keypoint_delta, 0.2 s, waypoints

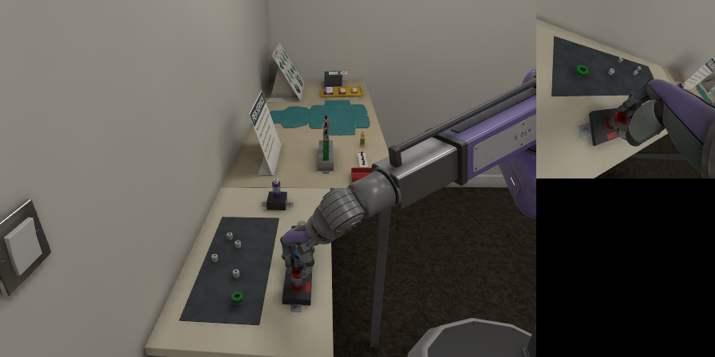R 29 605 718, 0 100 0, -65 0 76, 20, tips 15 29 121, 24 64 123, 6 64 123, -8 31 76, -18 32 68. Base. Camera 671, -3 46 89, 100 6 0

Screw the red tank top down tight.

R500502500490500511510500489t501513496i498493498m500493497r500499496l502499496 B500500500
